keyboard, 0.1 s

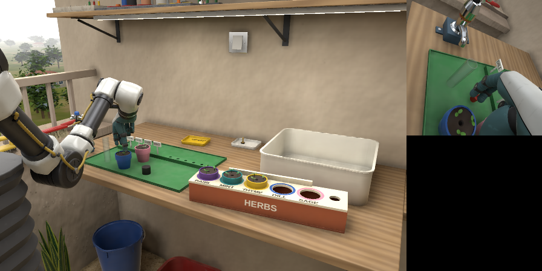R -290 390 1077, 0 100 0, -47 0 88, 69, tips 15 5 125, 24 89 126, 7 89 126, -10 40 66, -21 39 60. Base. Camera 479, 0 31 95, 100 1 0

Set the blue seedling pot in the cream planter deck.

> f4
